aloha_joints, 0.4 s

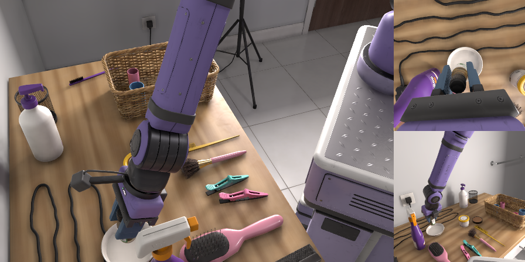R joints -45 54 18 98 100 -16 80, 621 530 109, 28 33 -90, 75 -66 0, 31. Camera 338 815 723, 31 -64 -70, -90 -43 0
[-0.788, 0.947, 0.312, 1.711, 1.737, -0.279, 1.397, 0.33]

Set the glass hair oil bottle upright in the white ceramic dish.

[-0.819, 0.972, 0.276, 1.697, 1.684, -0.257, 1.466, 0.00]
